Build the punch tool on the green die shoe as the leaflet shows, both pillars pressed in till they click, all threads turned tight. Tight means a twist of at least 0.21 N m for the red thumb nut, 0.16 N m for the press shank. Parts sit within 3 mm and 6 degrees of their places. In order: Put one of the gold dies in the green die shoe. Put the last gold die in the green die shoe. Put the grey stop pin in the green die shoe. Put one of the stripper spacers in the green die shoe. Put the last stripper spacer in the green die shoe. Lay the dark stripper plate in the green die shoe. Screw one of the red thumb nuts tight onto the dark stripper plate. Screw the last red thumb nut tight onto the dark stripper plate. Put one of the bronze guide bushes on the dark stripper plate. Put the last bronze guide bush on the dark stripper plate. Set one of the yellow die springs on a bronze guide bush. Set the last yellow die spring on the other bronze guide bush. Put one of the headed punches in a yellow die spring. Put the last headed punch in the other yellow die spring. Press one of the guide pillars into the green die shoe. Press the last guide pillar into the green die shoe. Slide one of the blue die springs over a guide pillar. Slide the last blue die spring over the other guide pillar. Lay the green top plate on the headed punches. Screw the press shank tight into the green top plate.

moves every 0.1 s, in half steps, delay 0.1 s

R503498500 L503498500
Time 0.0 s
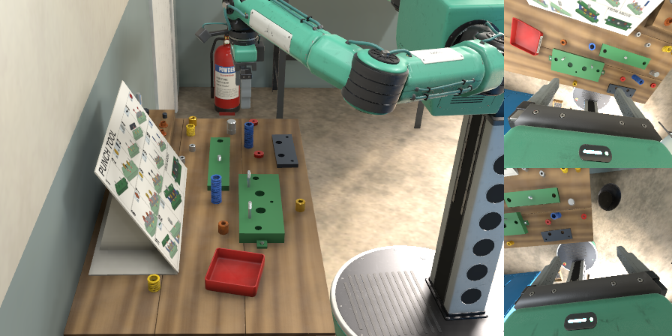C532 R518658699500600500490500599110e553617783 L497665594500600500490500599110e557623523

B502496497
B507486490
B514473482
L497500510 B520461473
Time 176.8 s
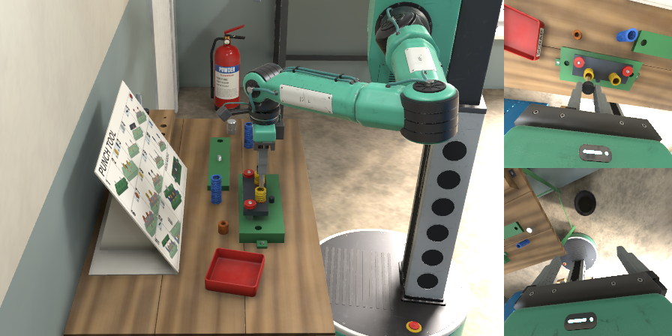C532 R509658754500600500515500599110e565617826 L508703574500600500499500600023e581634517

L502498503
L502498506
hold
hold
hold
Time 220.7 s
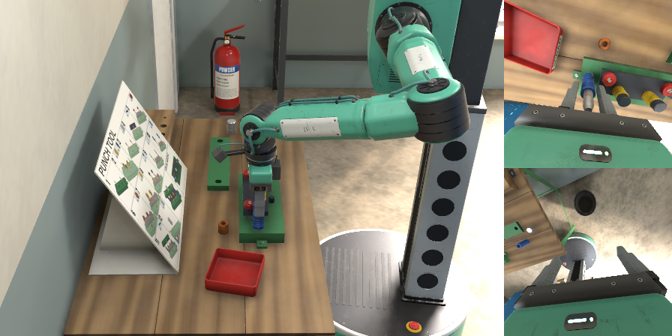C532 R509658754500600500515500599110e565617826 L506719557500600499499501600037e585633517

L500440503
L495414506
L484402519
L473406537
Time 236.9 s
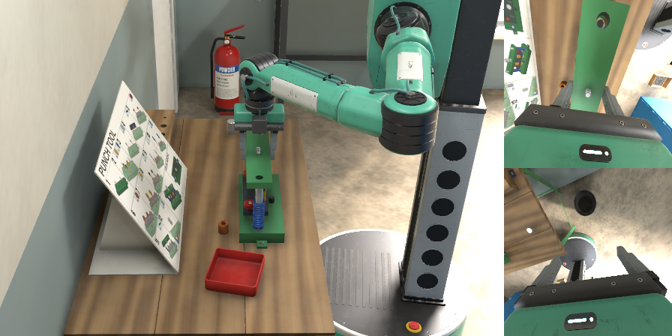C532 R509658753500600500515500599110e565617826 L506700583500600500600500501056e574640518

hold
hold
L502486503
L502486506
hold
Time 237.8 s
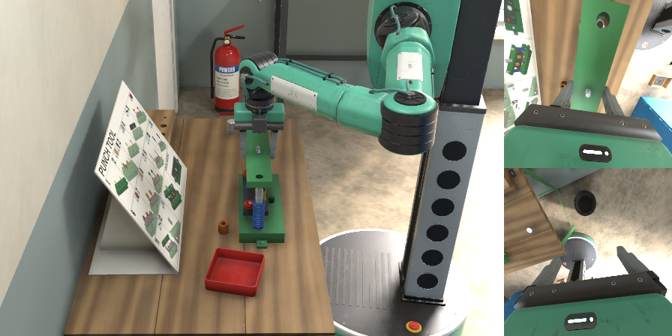C532 R509658753500600500515500599110e565617826 L506700583500600500600500501056e573640518

L504500502
L503498500
L503498500
L502498503
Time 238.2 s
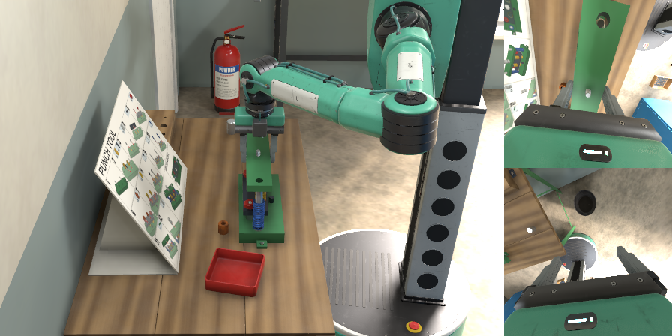C532 R509658753500600500515500599110e565617826 L506702583499600501600501501056e574640518

hold
hold
hold
hold
L504506502
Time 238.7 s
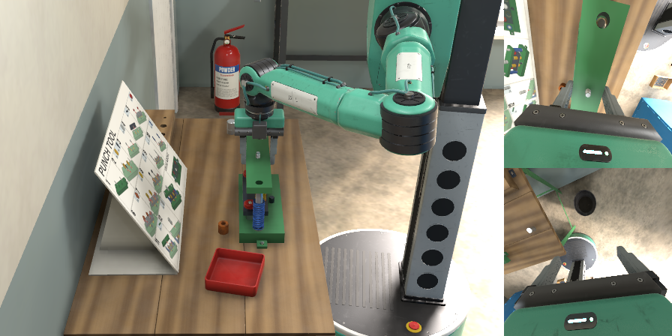C532 R509658753500600500515500599110e565617826 L506704583499600501600501501056e573640518

L504526502
L504532502
L501522502500500500500
L501506502
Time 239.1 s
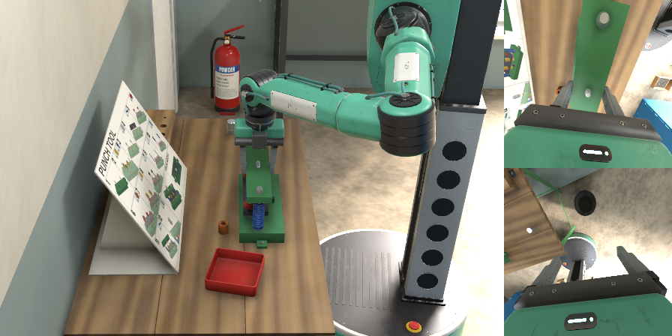C532 R509658753500600500515500599110e565617826 L506711583499600501600501501056e573641518

hold
hold
L504498502500500500510
hold
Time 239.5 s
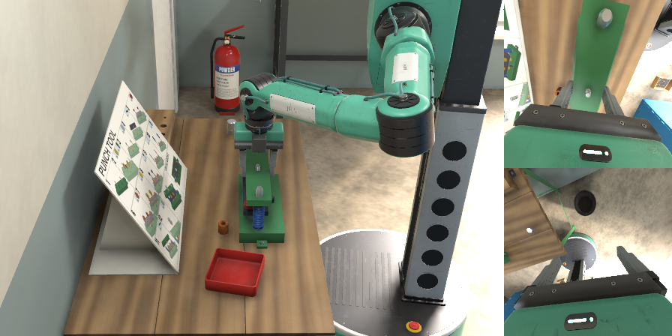C532 R509658753500600500515500599110e565617826 L506712583500600501600500501056e572642518

hold
hold
L501488502500496500500
L502468503500492500500
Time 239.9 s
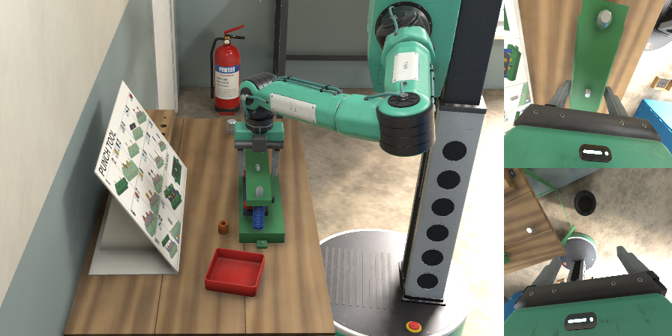C532 R510658754500600500515500599110e565617826 L506712583500600501600500501066e572642518

L500446520500478500500
L495434546500456500500
L489444576500442500477
L484468599500436500500e396538535
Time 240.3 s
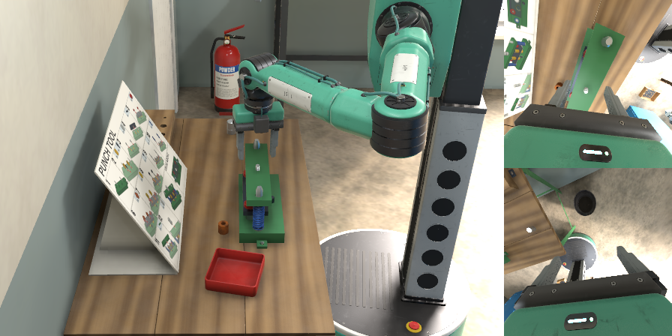C532 R510658754500600500515500599110e565617826 L505701590499600501597501525062e569643519

L482492610499436498500
L483506615499434498500
L484516614500434500500
L484520609501434502500
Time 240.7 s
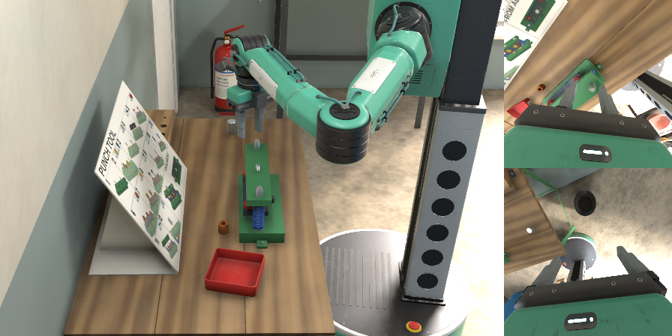C532 R509658754500600500515500599110e565617826 L501700613500600500575500566043e546652528

L485524608500436500500e402542580
L485528608500434500500e408540588
L483528607500434500500e418540591
L484530606500436500500
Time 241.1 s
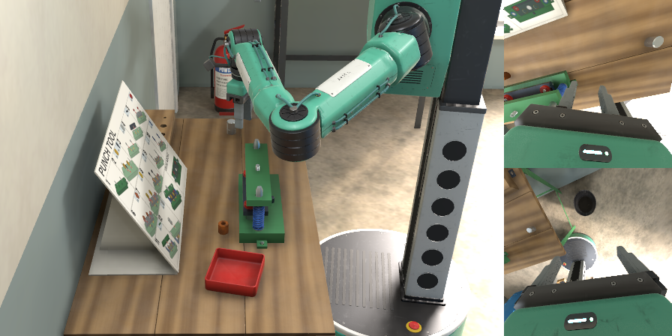C532 R509658754500600500515500599110e565617826 L497705636500600499536501593043e524661545

L484530609501434502500
L484530609501434502500
L484528606501436502500
L484530606501436502500
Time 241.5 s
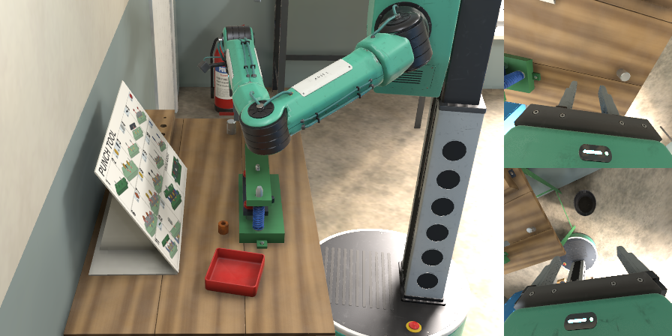C532 R510658754500600500515500599110e565617826 L493712660500600499489501599043e510670566

L484536599503436500500
L486544585503442500500
L491544559501454502500e493528558
L497536530501470502500
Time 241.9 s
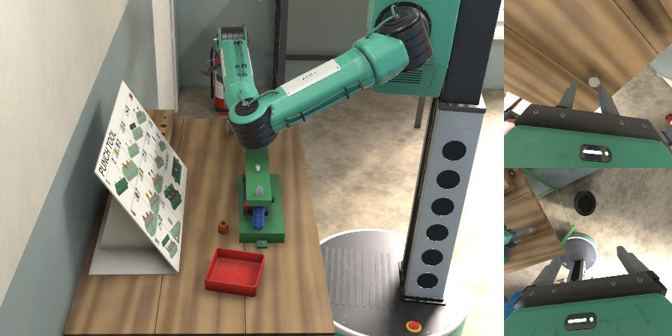C532 R509658754500600500515500599110e565617826 L489721680500600500448501585043e504679587

L499522508501484502500
L500510500
L502500499500498500500
hold
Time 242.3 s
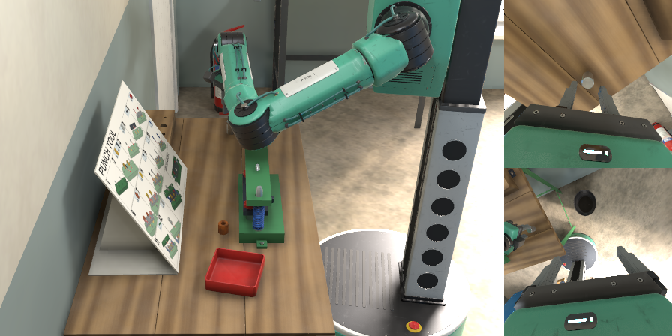C532 R510658754500600500515500599110e565617826 L489725682500600500439500579043e504682591

L502498499
hold
hold
L501500494
L500500493
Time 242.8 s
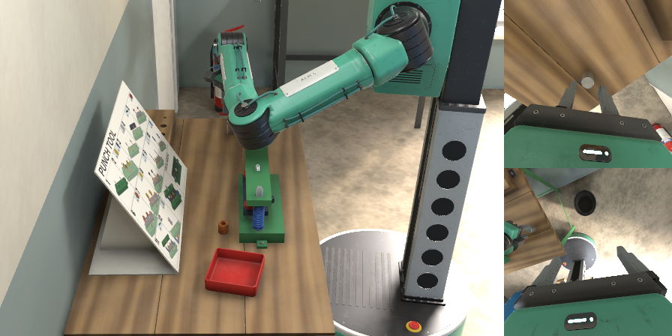C532 R510658754500600499515500599110e565617826 L489725682500600499439500579043e504682591

hold
hold
L503500498
L503508498
L502520499
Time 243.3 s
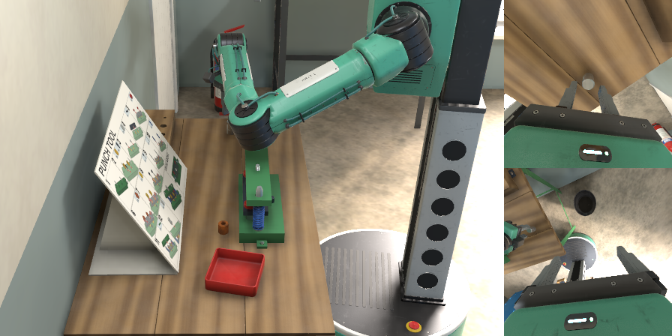C532 R510658754500600499515500599110e565617826 L489725682500600499439500579043e504682590

L502530499
L502534499
L502530499
L502520499
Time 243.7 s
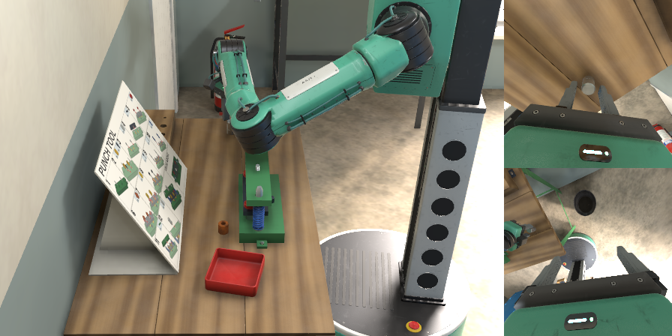C532 R510658754500600499515500599110e565617826 L489731682500600499439501579043e506684590

L502508499
hold
hold
L502498499500500500460
L502498499502500499460
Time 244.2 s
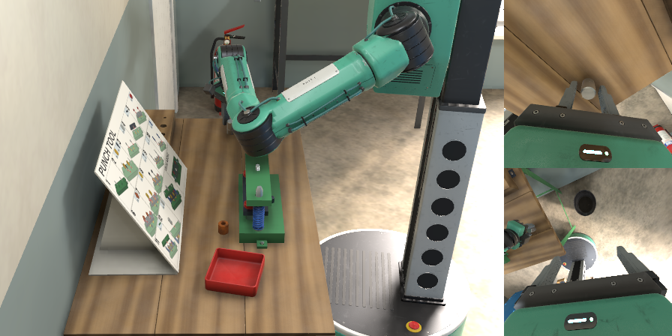C532 R510658754500600499515500599110e565617826 L489734682500600499439500579043e506686590

L502498499500500500460
L502500496501500502474
hold
L502500499500500500500
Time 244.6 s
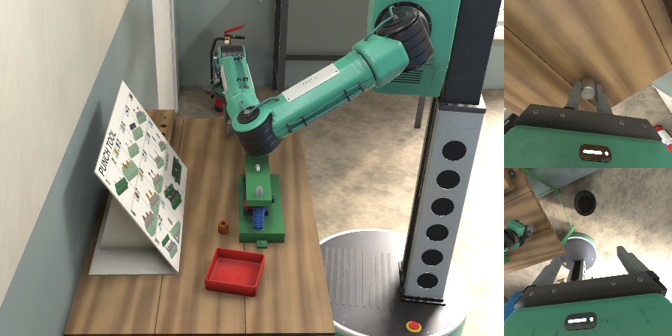C532 R510658754500600499515500599110e565617826 L489734682500600500439500579026e507686590

L502500499
hold
hold
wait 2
L500482490500496500500
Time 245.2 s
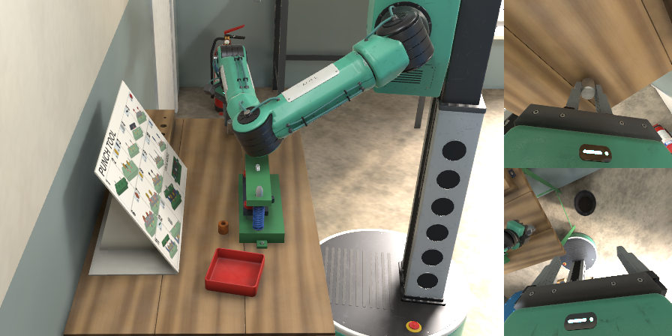C532 R510658754500600499515500599110e565617826 L489734682500600500439500579026e506686590

L498464474500490500500
L493450443500480500500
L493446413500474500500e516472424
L494448398500470500500e523468411
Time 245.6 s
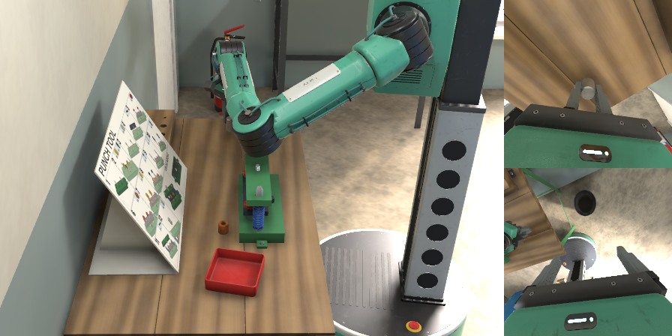C532 R509658754500600499515501599110e565617826 L488728676500600500433500574026e507684585

L496452394500470500500e531468410
L499454394500470500500
L503454396500470500500
L507454395500470500500
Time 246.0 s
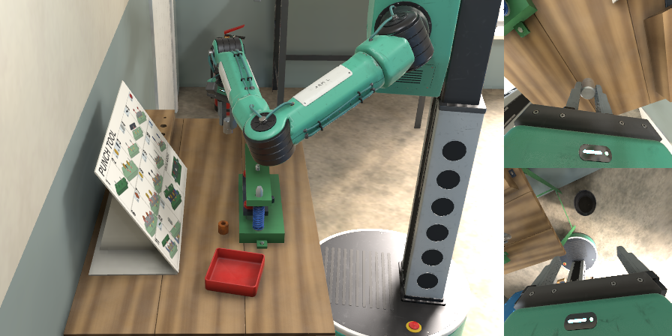C532 R510658754500600499515500599110e565617826 L487718654500600500418500558026e514677565

L513454396500470500500
L515454396499470498500
L518454397497470500500
L524454398498472501500
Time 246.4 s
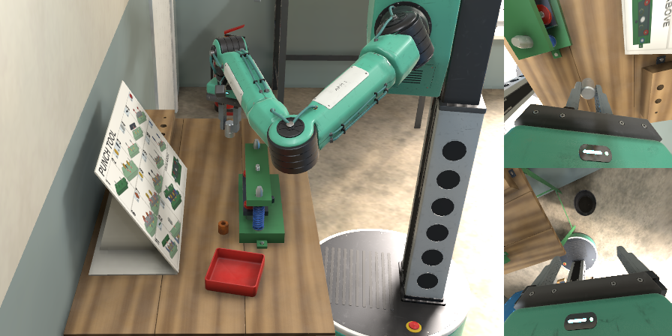C532 R510658754500600499515500599110e565617826 L488710634500600501409500540026e526670547

L529454399500470500500
L532454402500470500500
L533454401499470498500
L539454401499470498500
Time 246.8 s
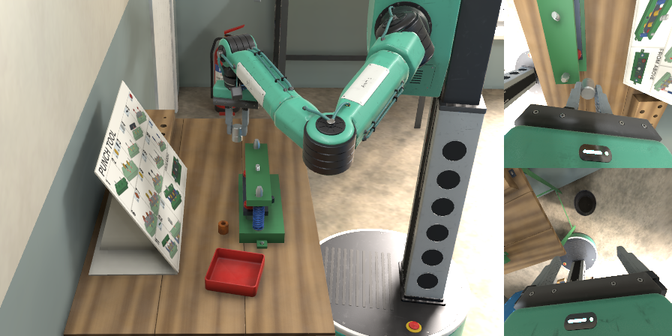C532 R510658754500600500515500599110e565617826 L494699610499600500401499517026e543659531

L543456406500472500500
L543468413500474500500
L540484426500476500500
L528504450500482500500
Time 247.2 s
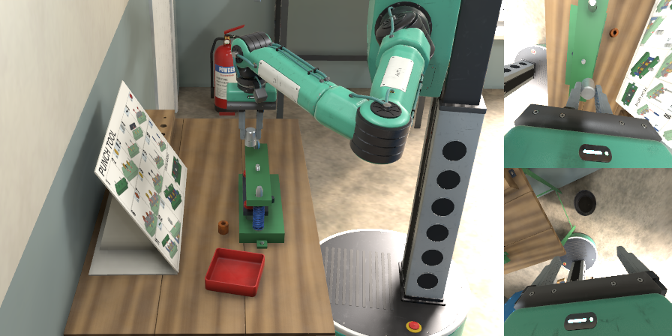C532 R510658754500600500515500599110e565617826 L502691590500600500400500496026e564645520

L515516476499490498500
L505512494499496498500
hold
hold
